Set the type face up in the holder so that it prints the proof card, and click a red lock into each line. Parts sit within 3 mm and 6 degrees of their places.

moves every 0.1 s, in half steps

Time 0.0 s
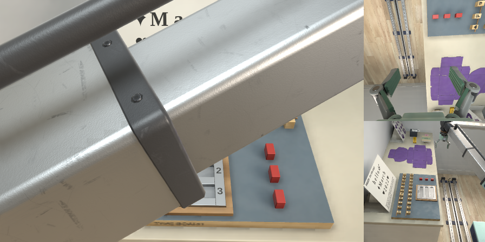C546 R569566320500600500504500600096e547516310

R500500500500500500486
R487504505
R468512513500500500472
R438524528
R410536539500500500468
R388546549
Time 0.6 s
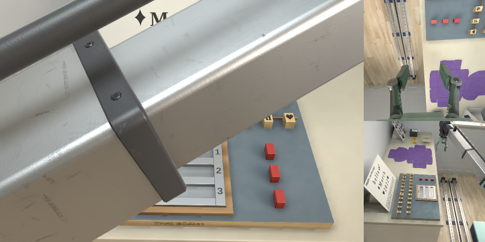C546 R562569323500600500504500600056e541519312

R378550552500498500484
R373554555
R373556555
R373558555
R373560555
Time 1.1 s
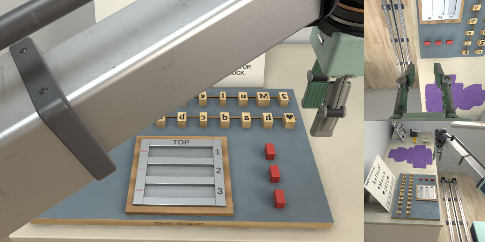C546 R539579333500600500503500600040e518529320

R374562552
R374562552
R376564553
R376566553
R376566553
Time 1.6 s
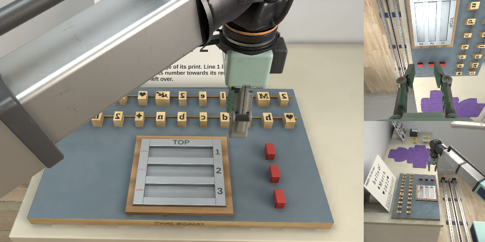C546 R515592343500600500503500600040e495540328

R376568553
R378570552500498500500
R378570552
R383568549
R390566545
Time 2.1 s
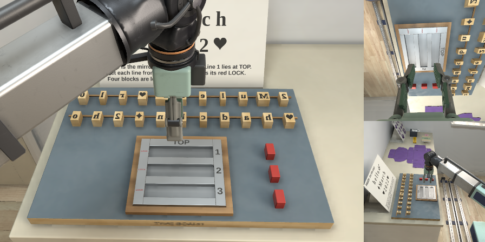C546 R492605353501600499502500600040e474551336

R409556537
R430544530
R453528519
hold
hold
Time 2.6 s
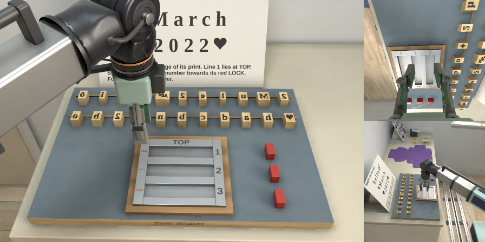C546 R478613358501600500502500600040e462558340

R497502502
hold
hold
R482506517
R463512537
R433520565
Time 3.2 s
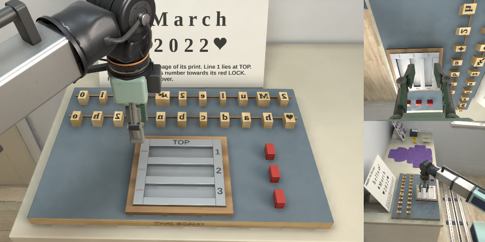C546 R476614360500600500502500600040e460559341

R413526586
R397532599
R391534604
R396540602
R407546591501502502500
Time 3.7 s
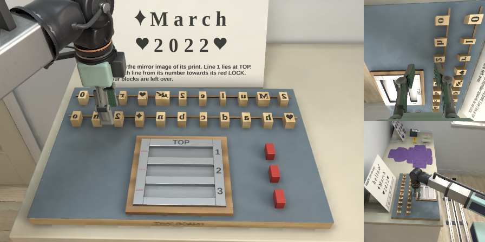C546 R458619378501600499502501600040e445564357

R431550566
R454546542
R477534520
hold
hold
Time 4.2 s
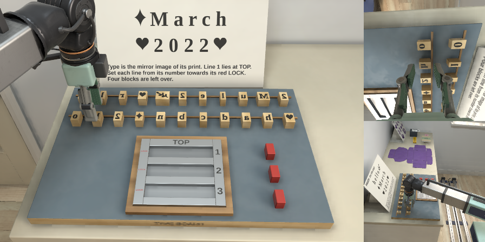C546 R449627387500600500503500600040e438570364

hold
hold
R500512500
R500522500
R500528500
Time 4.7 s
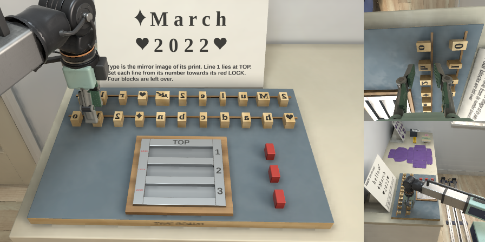C546 R449629387500600500503500600040e438572364

R500528500
R500520500
R500514500
hold
hold
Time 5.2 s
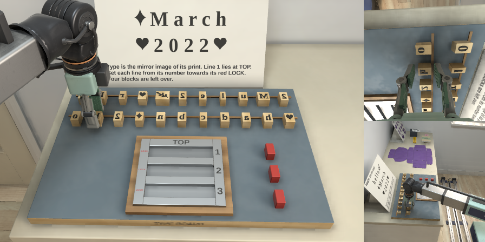C546 R449633387500600500503500600041e438575364

hold
R500500500500498500496
hold
hold
R500500500500500500500
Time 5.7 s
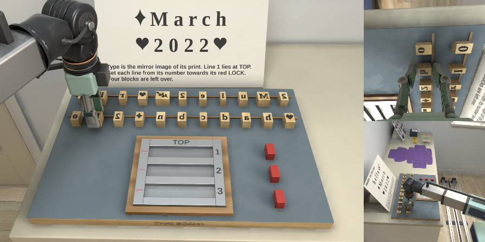C546 R449633387500600500502500600037e438575364

R500500500500500500482
hold
hold
hold
R500496500
R500476500
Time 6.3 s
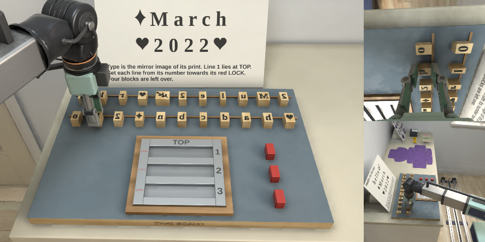C546 R449632387500600500502500600027e438575364

R504454500
R530436488
R563430474
R597448457
R620468449
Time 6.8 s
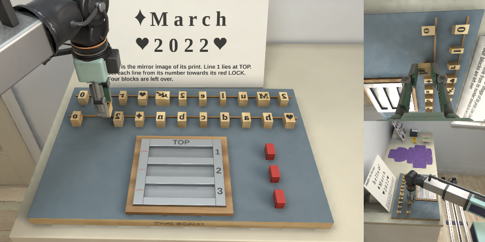C546 R458622383500600500502500600027e444566362

R632488442
R639496441
R641498437
R641500437
R641500437
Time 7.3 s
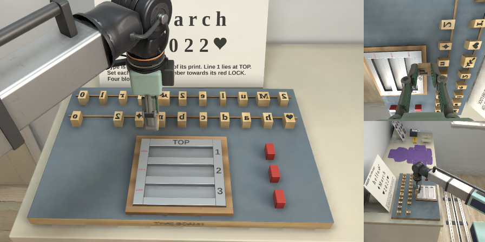C546 R484621372499600500502500600027e467565353

R640502440
R627514445
R611528452
R575540467
R545542482
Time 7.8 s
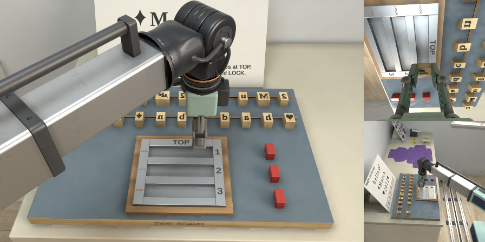C546 R506625363499600500502500600027e487568345

R521532493
hold
R502508499
hold
hold
hold
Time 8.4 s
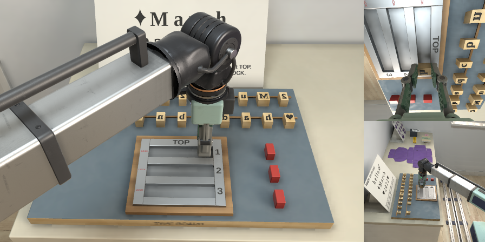C546 R507628362500600500502500600027e489571345

hold
R503504501
R504508500
R504514500
R504516500
R504514500
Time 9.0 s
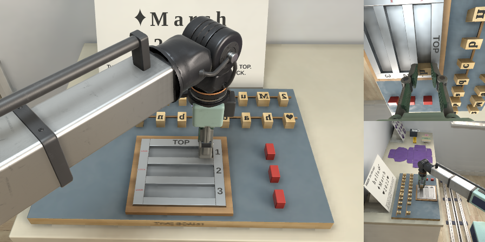C546 R508630362500600500502500600027e490573345

R507512501
R507508501
R507506501
hold
hold
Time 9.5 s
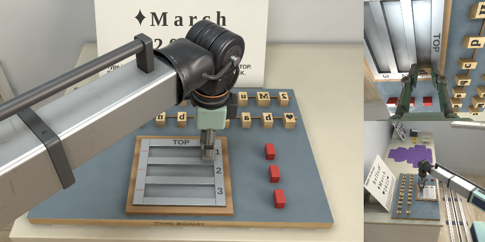C546 R509631362500600500502500600027e491574345

R502502499
hold
hold
R502502499500500500510
R502502499500500500507
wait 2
R500500500
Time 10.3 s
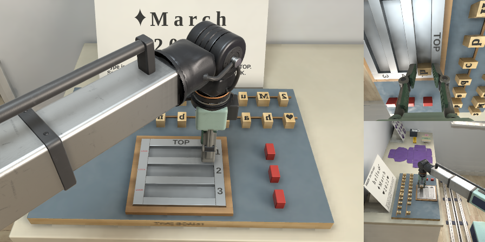C546 R509631362500600500502500600034e491574345

hold
R500490500
R498470501
R499456519
R498450554
R496460592500500500506
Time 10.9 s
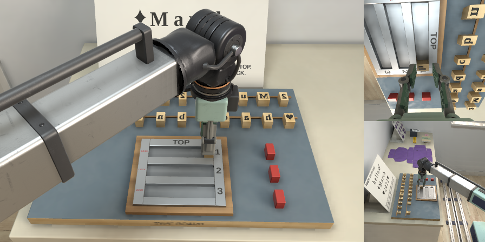C546 R509626364500600500502500600034e491570347

R497476621
R494488636
R494496641
R495502638
R495510626
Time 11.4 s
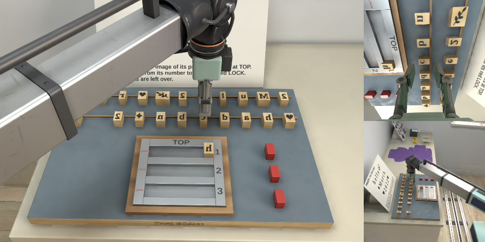C546 R508623388500600500502500600040e492567370

R496518603
R495526574
R498526545
hold
hold
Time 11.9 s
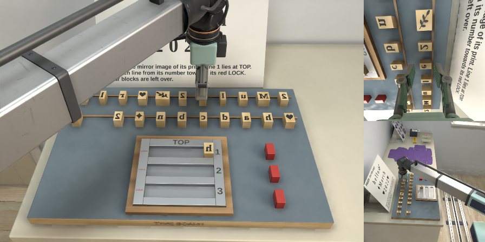C546 R508627403500600500502500600040e492570383

hold
hold
R500512500
R500522500
R500528500
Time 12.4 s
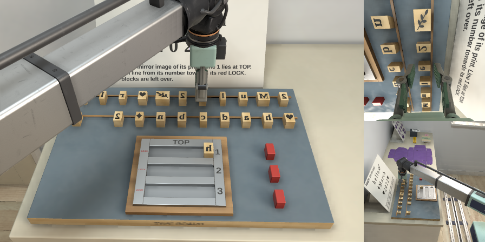C546 R507629403500600500502500600040e492572383

R500528500
R500520500
R500512500
R500506500
hold
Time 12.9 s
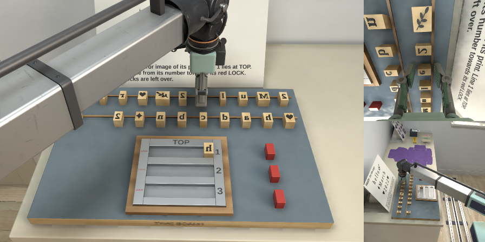C546 R507632403500600500502500600040e492575383

R500502500500500500496
hold
hold
hold
R500500500500500500482
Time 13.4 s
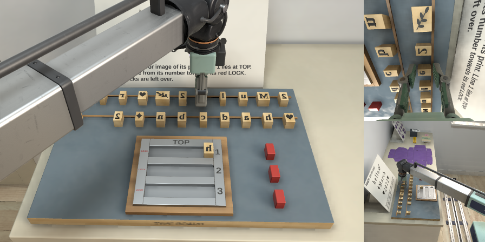C546 R507633403500600500502500600033e492575383

hold
hold
hold
R500486500
R500464500
R498442480
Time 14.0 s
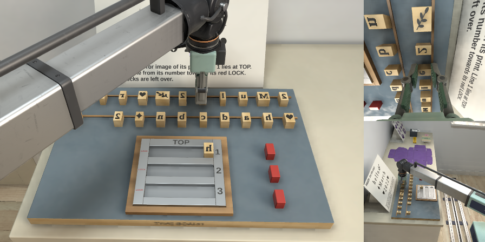C546 R508631403500600500502500600027e492574383

R494430448
R488438408
R482458377
R479478356
R477494348
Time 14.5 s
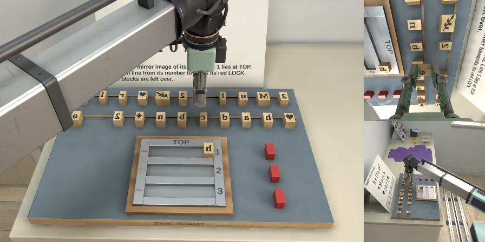C546 R505621387500600500502500600027e489565368

R480506353
R483520367
R488532397
R496542436
R499540469
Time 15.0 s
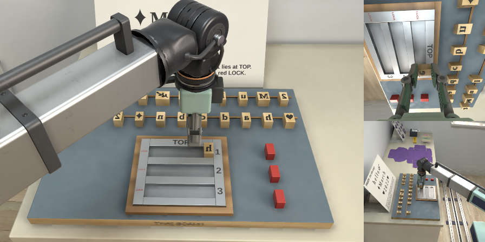C546 R502625364500600501502499600027e485568346

hold
hold
hold
hold
hold
R502504499
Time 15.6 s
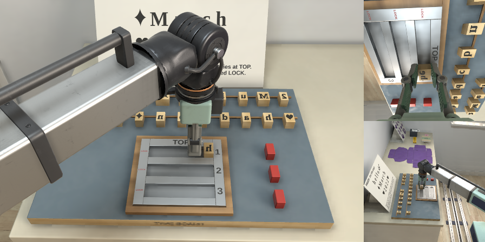C546 R503628362500600500502500600027e485571345

R504508500
R504512500
R504514500
R504514500
R504514500
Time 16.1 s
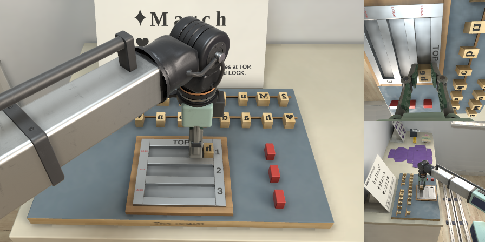C546 R503630362500600500502500600027e486573344

R506510499
R506508499
R506504499
hold
hold
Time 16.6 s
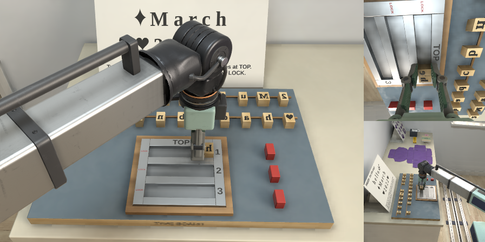C546 R504631362500600500502500600027e487574344

R503502501499500498510
R503502501499500498507
hold
hold
R498496501
